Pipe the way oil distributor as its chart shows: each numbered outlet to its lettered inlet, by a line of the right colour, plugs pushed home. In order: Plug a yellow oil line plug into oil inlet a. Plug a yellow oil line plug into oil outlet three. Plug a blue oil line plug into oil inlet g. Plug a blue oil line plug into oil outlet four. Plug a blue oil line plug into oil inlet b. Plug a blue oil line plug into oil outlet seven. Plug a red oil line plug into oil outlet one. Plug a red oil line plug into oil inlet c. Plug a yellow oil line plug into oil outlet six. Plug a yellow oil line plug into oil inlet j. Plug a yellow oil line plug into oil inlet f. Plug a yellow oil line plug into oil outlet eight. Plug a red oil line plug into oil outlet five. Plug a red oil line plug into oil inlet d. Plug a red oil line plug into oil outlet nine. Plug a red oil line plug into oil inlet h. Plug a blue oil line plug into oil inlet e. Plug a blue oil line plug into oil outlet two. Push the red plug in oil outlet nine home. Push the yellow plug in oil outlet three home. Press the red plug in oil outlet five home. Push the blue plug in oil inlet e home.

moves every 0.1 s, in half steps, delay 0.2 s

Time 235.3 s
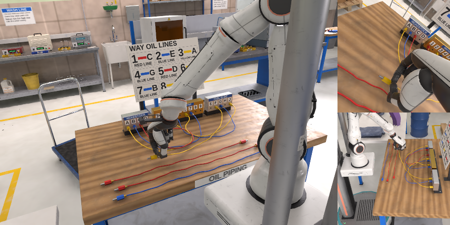C524 R484640449500599485460514590000t524555655i527575657m509564589r486561580l469559572e569502396

hold
R510496508502504499500
R518494517502508499500
R531490530503518501500
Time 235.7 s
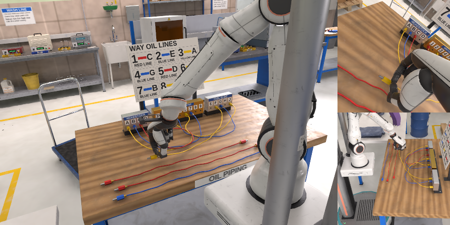C524 R484639450501599486461513591000t524555655i527575657m509564589r486561579l469559572e569502396

R541486543503526501500
R548482550503532498500
R552480557503536498500
R555482560505538497500
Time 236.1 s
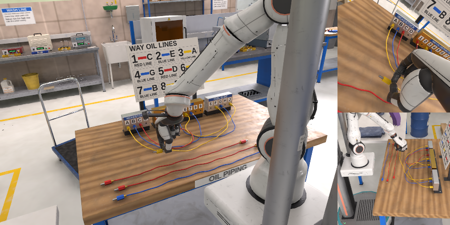C524 R492637459498599487478512597000t524555655i527575657m509564589r486561579l469559572e572501395

R556484559505538497500
R556484559505538497500
R556484559504540495500
R555486560504538495500
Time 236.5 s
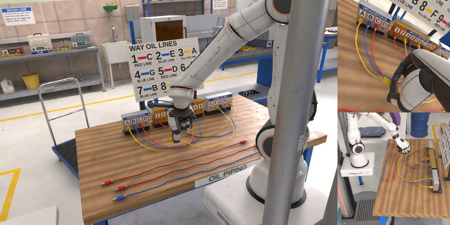C524 R504633472495599490507510599000t524555655i527575657m509564589r486561579l469559572e573501395

R555488560506538494500
R555488560506538494500
R553490559504538495500
R555492560503538493500t502509495i501492496
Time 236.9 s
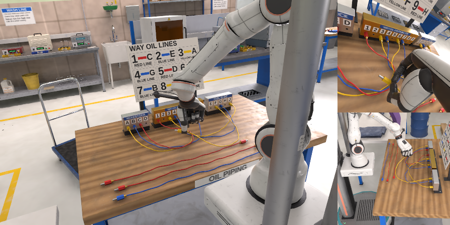C524 R516630486496600493535508593000t524556655i527575657m509564589r486561579l469559572e570502398

R555494560503538493500
R553498561503538493500
R553500561503538493500
R549504563503538493500
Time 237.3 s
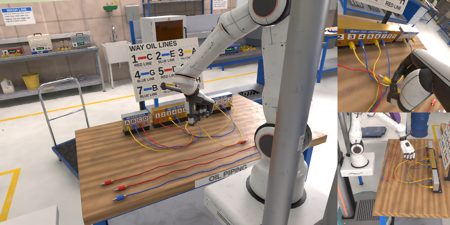C524 R528629499497600495561506579000t525556655i527575657m509564589r486561579l469559572e565503406

R547506567503538493500
R538510571503538493500
R527514573501538494500
R515522580501534494500
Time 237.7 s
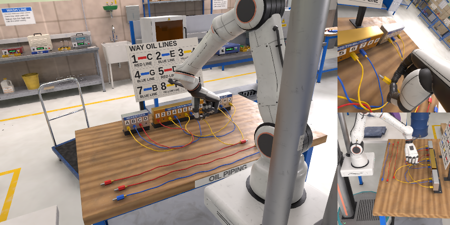C524 R538631513499600496581503558000t525556655i527575657m509564589r486561579l469559572e559508420

R502526579501528494500
R493522564502516496500
R489516542
R492508521503500501500
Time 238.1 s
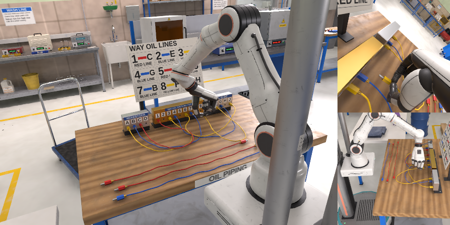C524 R539636530502600496592500540000t525556655i527575657m509564589r486561579l469559572e552518437

R496502509
R499500503
hold
hold
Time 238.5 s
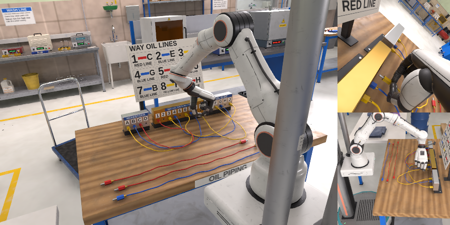C524 R538637534502600496592500540000t525556655i527575657m509564589r486561579l469559572e551520440

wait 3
R501498497
hold
R501498497
hold
hold
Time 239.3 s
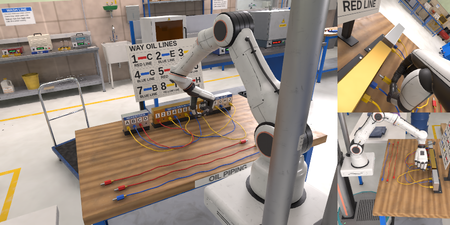C524 R538637533501600497592500540000t525556655i527575657m509564589r486561579l469559572e551520439

R499498503
R498498508
R495500515
R495500518
R493498516
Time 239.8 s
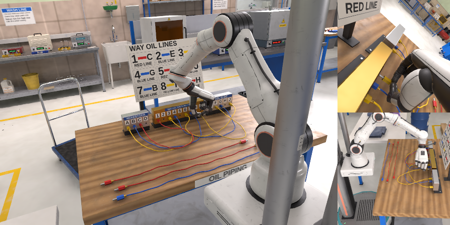C524 R537637535501600497592500540000t525556655i527575657m509564589r486561579l469559572e550521441

R497498511
hold
R500498500
hold
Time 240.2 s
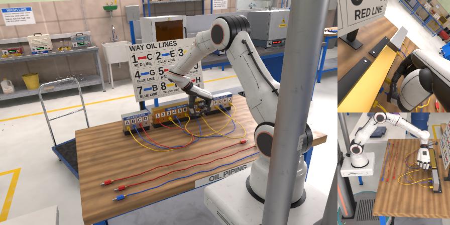C524 R536637538501600496592500540000t525556655i527575657m509564589r486561579l469559572e549523443

hold
R501498502
R499496506
R496496509
R496498512
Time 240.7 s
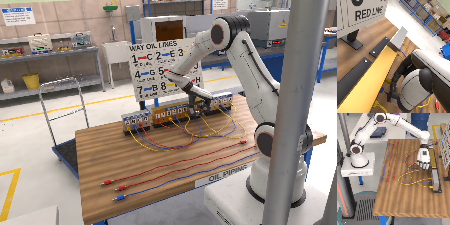C524 R536637538501600497592500540000t525556655i527575657m509564589r486561579l469559572e549523443

R495498515
R495498515
R494496513
R496496512
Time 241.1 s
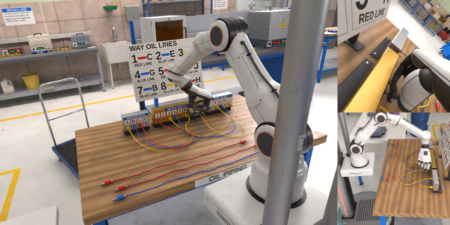C524 R535638540501600496592500540000t524555655i526575657m509564589r486561579l469559572e548525445

hold
R497498507
hold
hold
